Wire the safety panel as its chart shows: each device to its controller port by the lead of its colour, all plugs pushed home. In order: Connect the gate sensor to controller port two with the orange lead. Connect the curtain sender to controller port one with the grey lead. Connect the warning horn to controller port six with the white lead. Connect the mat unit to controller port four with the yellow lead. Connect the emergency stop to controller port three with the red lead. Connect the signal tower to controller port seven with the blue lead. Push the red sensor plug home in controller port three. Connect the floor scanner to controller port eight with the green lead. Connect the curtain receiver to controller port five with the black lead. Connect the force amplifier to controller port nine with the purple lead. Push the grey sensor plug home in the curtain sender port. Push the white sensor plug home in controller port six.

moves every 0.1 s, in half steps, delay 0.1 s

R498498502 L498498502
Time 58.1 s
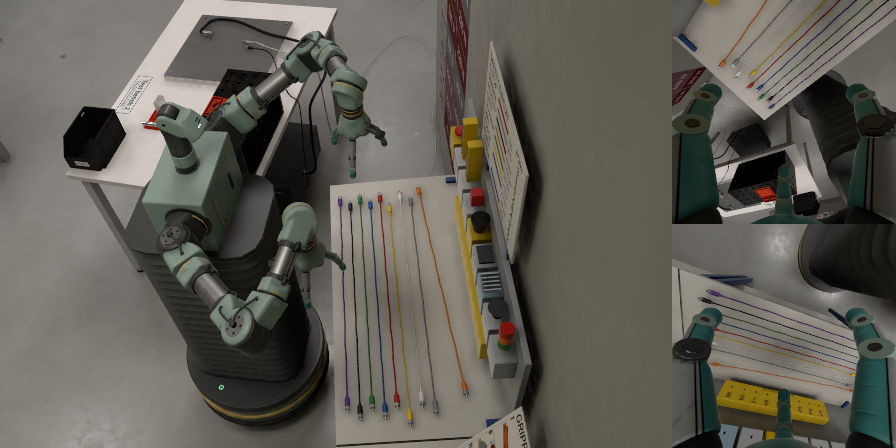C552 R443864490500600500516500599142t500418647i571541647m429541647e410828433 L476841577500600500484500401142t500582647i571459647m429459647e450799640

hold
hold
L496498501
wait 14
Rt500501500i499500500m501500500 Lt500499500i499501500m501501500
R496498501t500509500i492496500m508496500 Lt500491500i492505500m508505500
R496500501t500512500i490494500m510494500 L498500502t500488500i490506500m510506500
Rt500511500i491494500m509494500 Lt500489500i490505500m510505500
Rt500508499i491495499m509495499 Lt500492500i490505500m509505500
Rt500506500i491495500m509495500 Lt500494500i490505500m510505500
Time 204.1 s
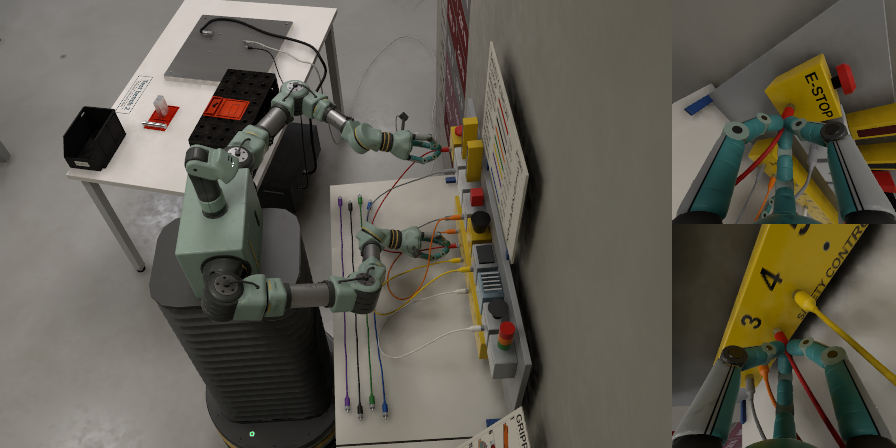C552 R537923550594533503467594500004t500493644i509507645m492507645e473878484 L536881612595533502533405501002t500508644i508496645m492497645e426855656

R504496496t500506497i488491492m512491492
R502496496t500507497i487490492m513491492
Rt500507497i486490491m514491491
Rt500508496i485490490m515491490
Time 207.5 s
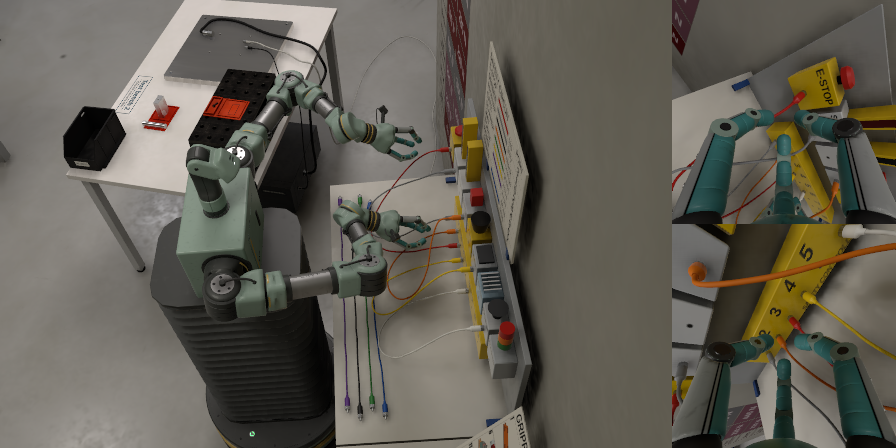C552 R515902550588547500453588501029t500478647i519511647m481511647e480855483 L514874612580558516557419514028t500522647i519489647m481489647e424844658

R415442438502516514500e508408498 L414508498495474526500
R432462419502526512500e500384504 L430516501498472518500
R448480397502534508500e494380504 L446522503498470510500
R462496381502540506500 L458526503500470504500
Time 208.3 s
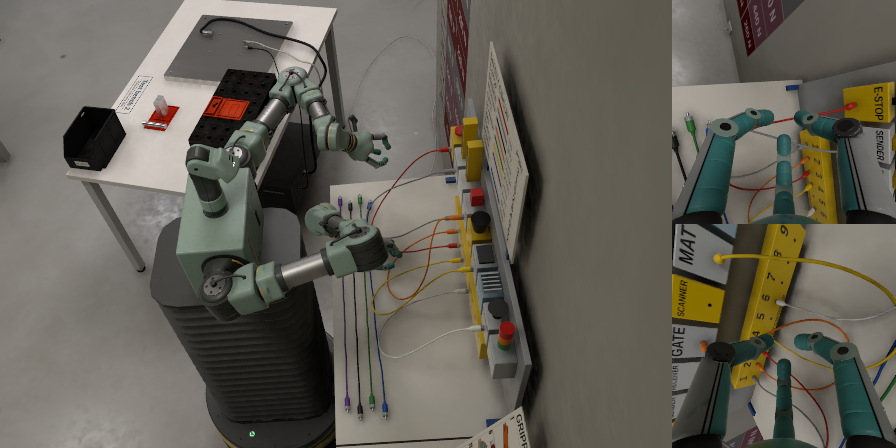C552 R495894516578557473447582522029t500478647i519511647m481511647e478821480 L493882614561570538559428537028t500522647i519489647m481489647e430842655

R473508365504548504500e499474448 L476528506502468500500
R473508365502548504500e501484438 L474528505502468500500
R475508365502546504500e504492422 L474528505502468500500
R475510365502546504500e502498414 L470528505502468498500
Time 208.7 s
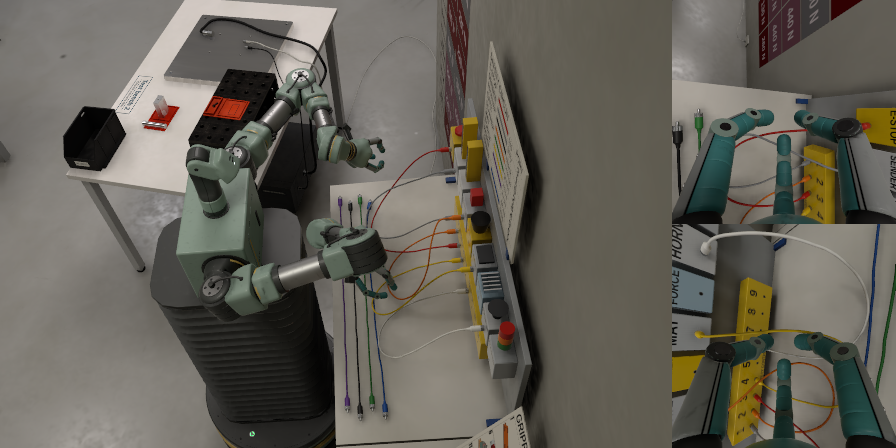C552 R490896492566560454454580538029t500478647i519511647m481511647e479817469 L489888616552569550551428547028t500522647i519489647m481489647e436841652

R475508365504546504500e496496406 L466528505500468498500
R473508367504546504500e492498400 L464528505500468498500
R473506367504544504500e486500390 L460528505500468500500
R473508367502544504500e480506384 L458528505502470500500
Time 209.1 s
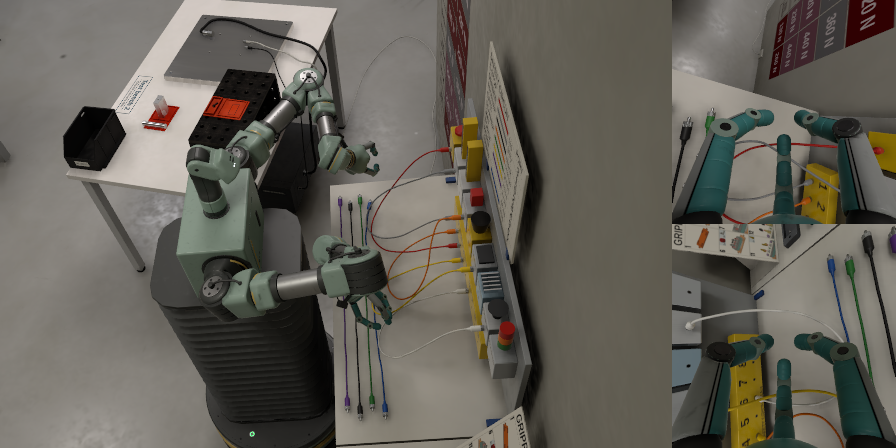C552 R486897468550562440464578551029t500478647i519511647m481511647e477816451 L483894617543569559540427556028t500522647i519489647m481489647e441838648

R475508367502544504500e472510377 L458528505502470500500
R475510369502546504500e464512373 L462528505502470500500
R478514378504544502500e458518379 L468532501502470498500
R484530400502540502500e468532405 L476544490502470500500
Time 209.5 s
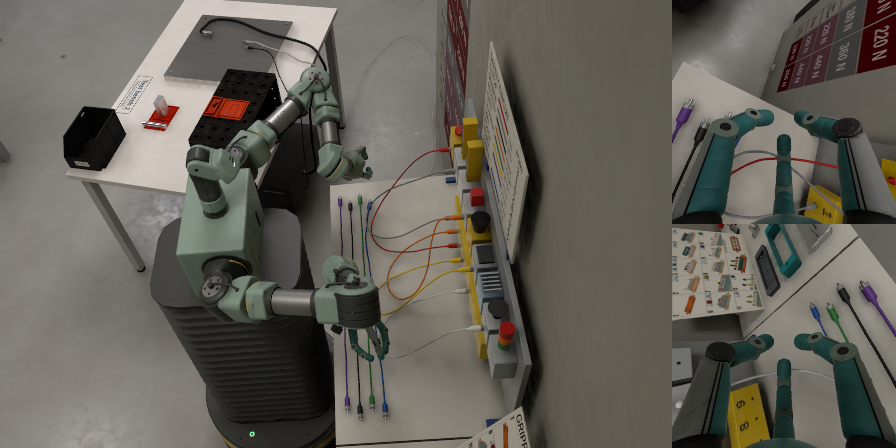C552 R481899444530564430478576561029t500478647i519511647m481511647e471818429 L476899619531568567529426561028t500522647i519489647m481489647e447834643

R491548430502534502500e481554434 L487558474500474500500
R499572464502528502500e501580466 L499572456500478500500
R506588486502526502500e510594484 L505584446500482500500
R508594498502524502500e516594504 L509588438500484500500
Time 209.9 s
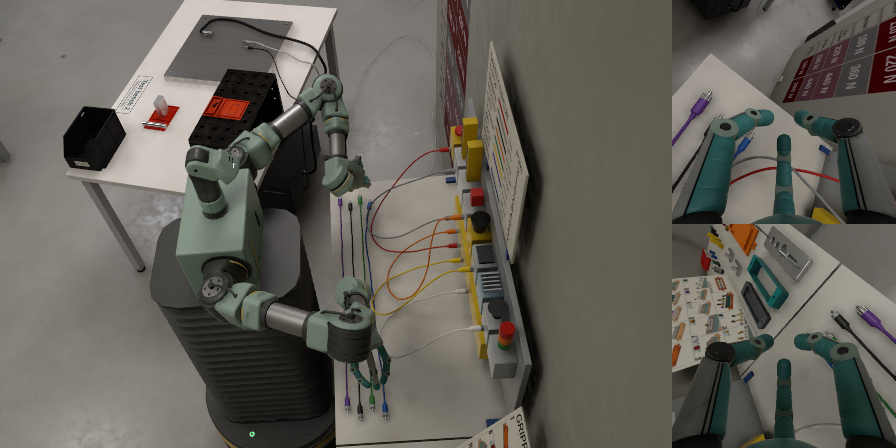C552 R479909432514566426490575565029t500478647i519511647m481511647e470830421 L474910614521567571519426564028t500522647i519489647m481489647e458840632

R508588500502522502500e512586506 L509584440500484500500
R506572500502518500500 L505568450500486498500
R502552500502514500500 L503546464
L498522482498496500500
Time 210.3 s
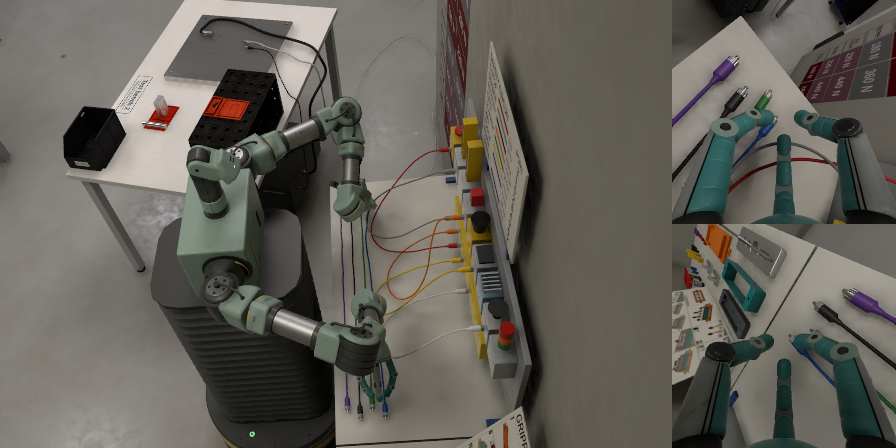C552 R481925432503567425498575566029t500478647i519511647m481511647e472842422 L475925604514566574512425565028t500522647i519489647m481489647e467849620

R498508502
L498500500
hold
hold
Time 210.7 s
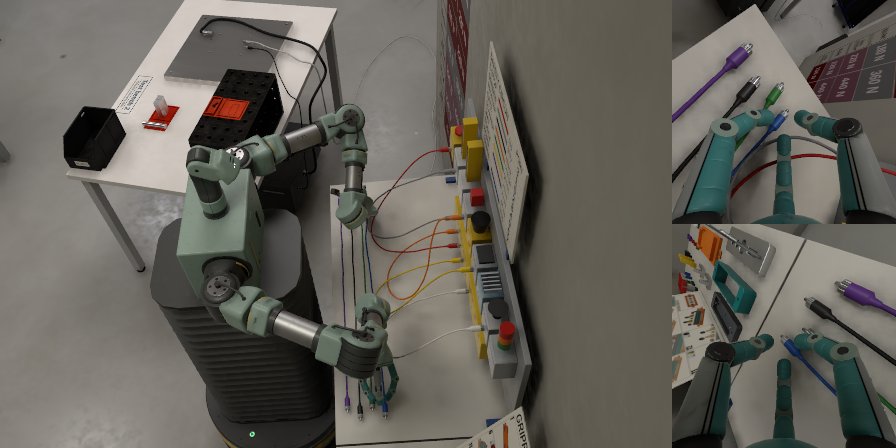C552 R481927432501567426499574567029t500478647i519511647m481511647e472843422 L475927603513567573512426566028t500522647i519489647m481489647e467851620

hold
hold
R498496502 L498496502
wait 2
L498498502
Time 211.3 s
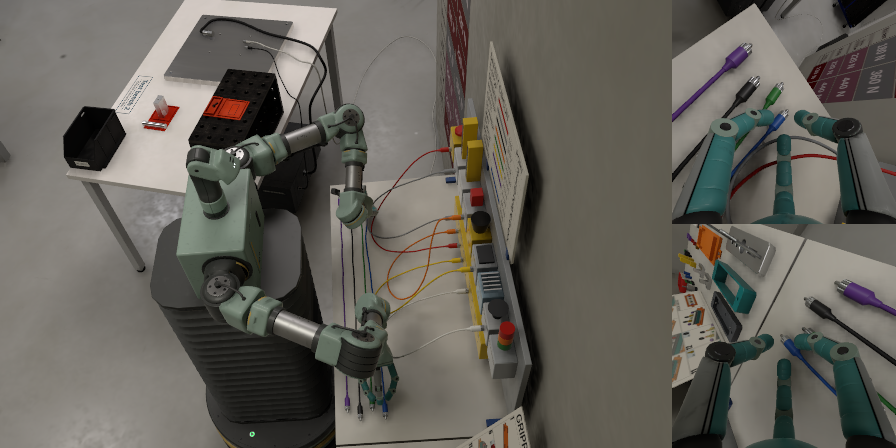C552 R481927432501567426499574567029t500478647i519511647m481511647e472843422 L476927603513567573512426566028t500522647i519489647m481489647e467851620

hold
hold
R514510484 L516510512502498498500
R529522473 L534522525
R531528473 L536526525
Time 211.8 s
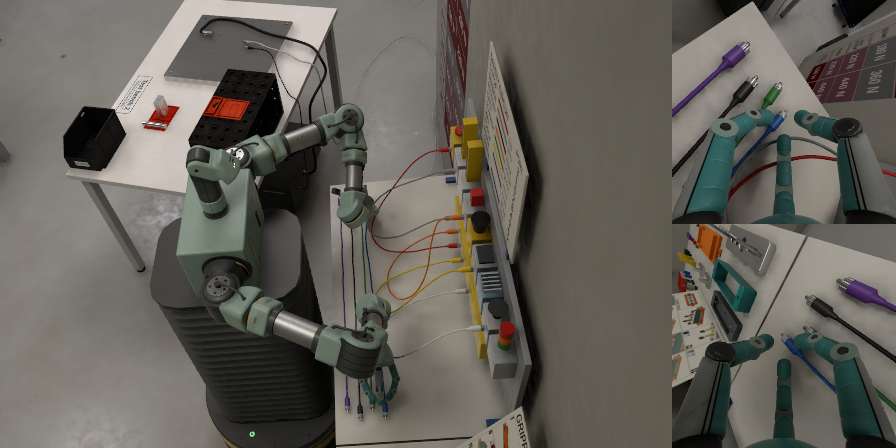C552 R483929430501567426499574567029t500478647i519511647m481511647e471845421 L478929605513566574511425566028t500522647i519489647m481489647e466853621

R520522486500498500500 L524522512
R512516498 L514516500
R508512500 L512512496
R510510500 L516510494
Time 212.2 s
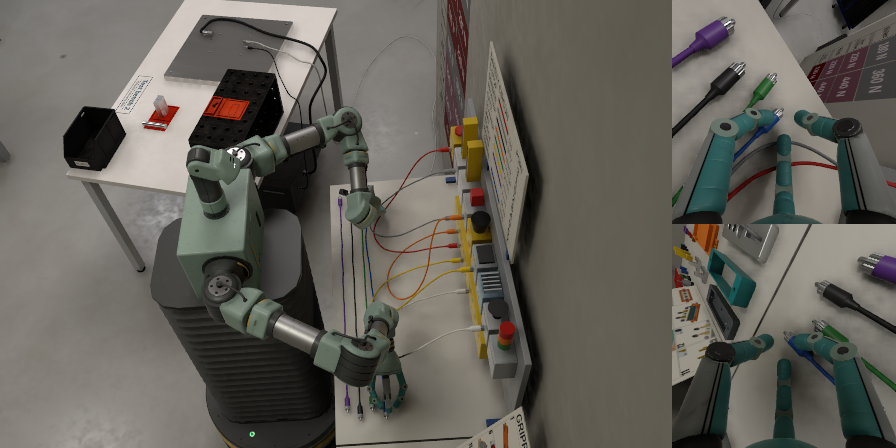C552 R487933429502567426498574567029t500478647i520510647m481511647e470849420 L482932607513566574511425565028t500522647i519489647m481489647e465857622

R514508500500500500500 L518508496
R514508500i499502500 L518506496
R510506500 L516504498i499497500
Li498496500
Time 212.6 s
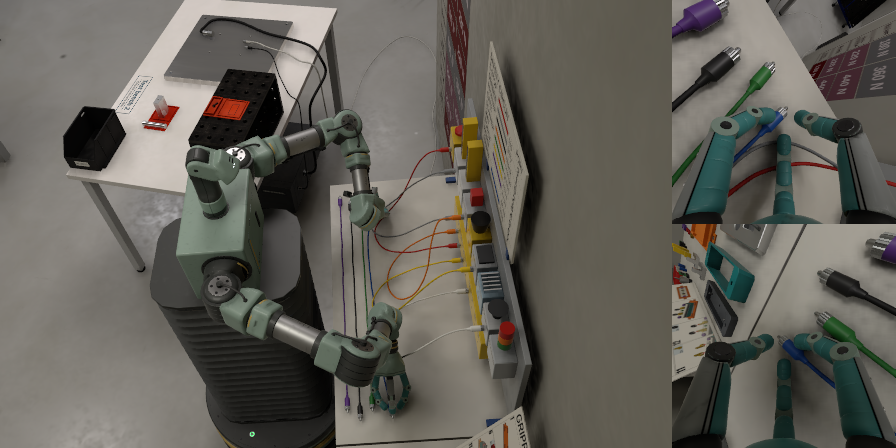C552 R489934429501567426498574567028t500478647i519511647m481511647e471851421 L485934606512566574511425565027t500522647i521493646m482490647e465858621

R500498500 L504502500m499499499
Li498494501
Li500499500m498498500
Lm497498501
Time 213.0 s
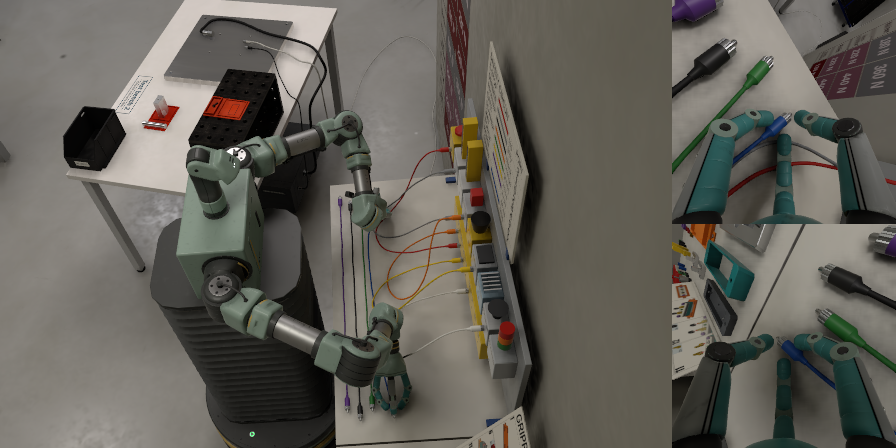C552 R489934429501567426498574567028t500478647i519511646m481511647e471851421 L486934606513566574511425566027t500522647i518488647m483490645e465859621

R498498500500498500500 L496498500500502500500i501501500
R496496502500486500500m499501500 L492498500498514500500m497497502
R492498502500472500500 L488498500498528502500m497497502
R490502504500474498500 L488502500498526502500m497496502
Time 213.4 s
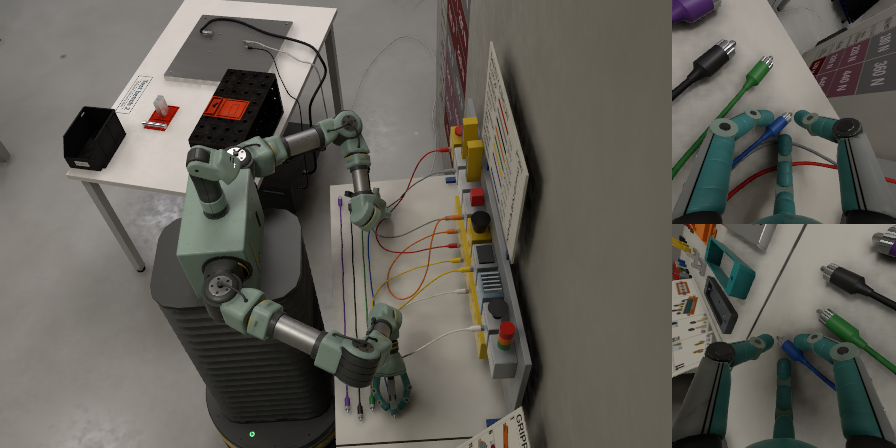C552 R489934429507567426493574567028t500478647i519511646m481511647e470851420 L486934606518567572516426565028t500522647i519489647m481491646e463859623

R492504506t500501500 L492506496500516500500t500497500i498501500m501498501
R496506504t500504498i495498498m505498498 Lt500496498i495502498m505499498
Rt500509497i490495496m511495496 L496506496t500492497i489505496m512502496
Rt500512495i485493493m516492493 Lt500488495i484508493m517505493
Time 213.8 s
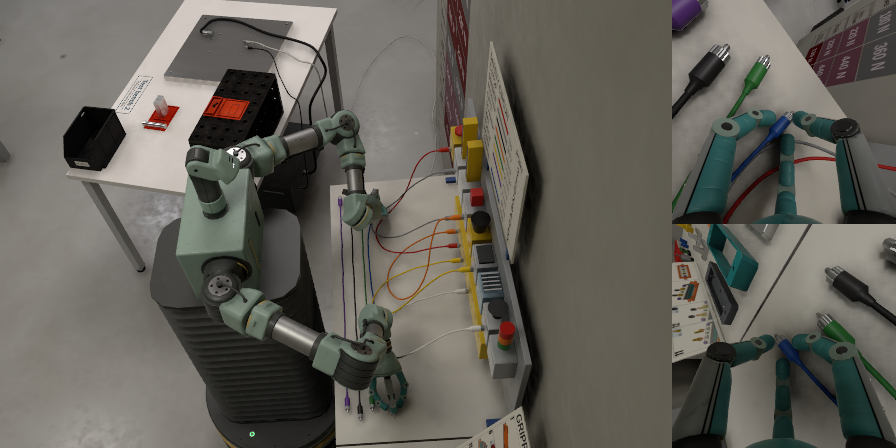C552 R489935429512567427490574566019t500482645i515507644m484508645e470852419 L485935605523567571520426564019t500518645i515492645m483494645e463861624

Rt500510496i487494494m513494494 Lt500490496i487507493m515505494
Rt500494503i504504503m496504503 Lt500506503i505496503m497494503
Rt500493504i502504502m499504502 Lt500507504i501497502m499494503
Rt500499501i495500499m505500499 Lt500501501i494501498m506498499
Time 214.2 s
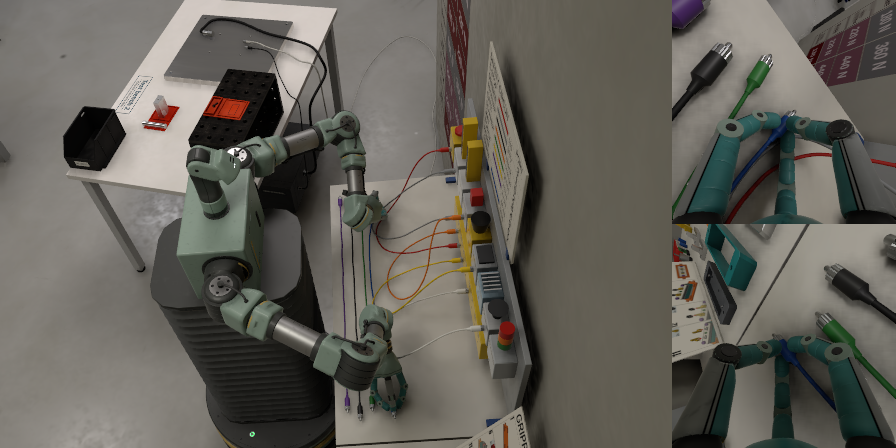C552 R489936429512567427490574566016t500483645i515506645m485506645e470852419 L485935605523567571520426564015t500516645i514493645m485496645e463861624

Rt500509496i488495494m512495494 Lt500491496i487506494m512503495
R498500500t500511495i486494493m514493492 Lt500488495i485508492m515504493
Rt500508496i486494492m515494492 Lm515504493
Rt500504498i486495493 Li486506493
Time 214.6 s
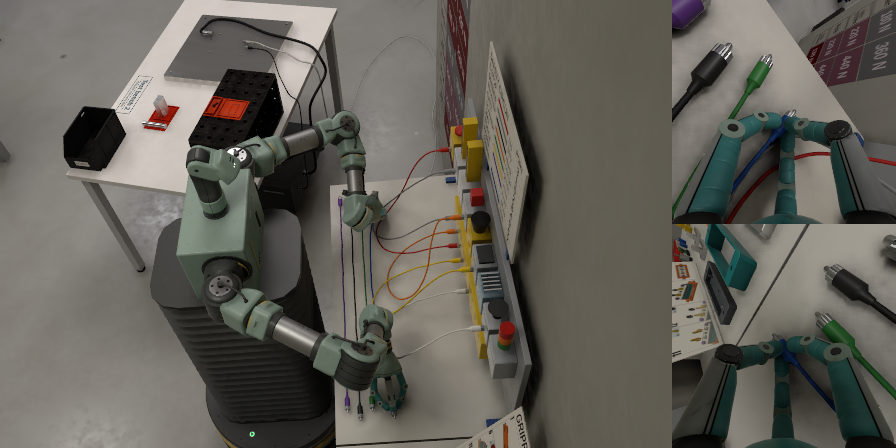C552 R489936429512567427490574566009t500490643i513505644m487504644e470852419 L485936605523567571520426564008t500509643i512495645m487498644e462861624

R498496500 L498496500t500495498i485506492m515503493
R498486502 L498488500
R498476504 L498476498
R498458508 L496458494e506472500
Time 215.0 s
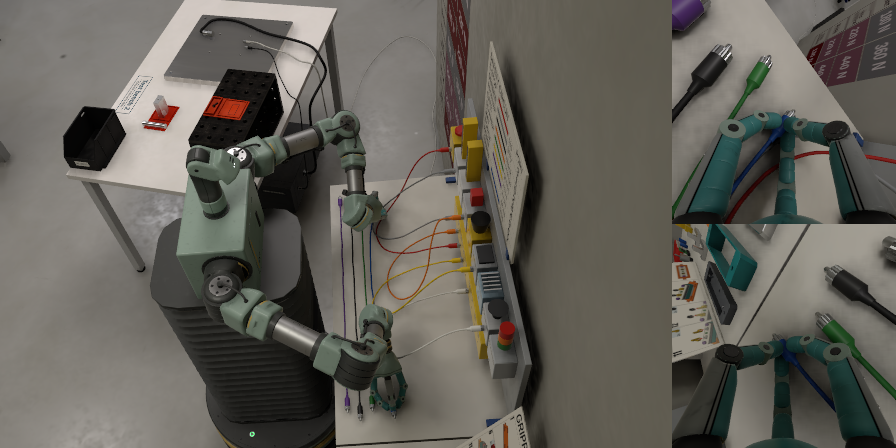C552 R489934430512567427490574566008t500490643i513504644m487504644e470851419 L485934605523567571520426564007t500508643i512495645m487498644e463860624

R496450510 L494448492m515504493
R496458508 L496458492t500495498
hold
Rm515496493
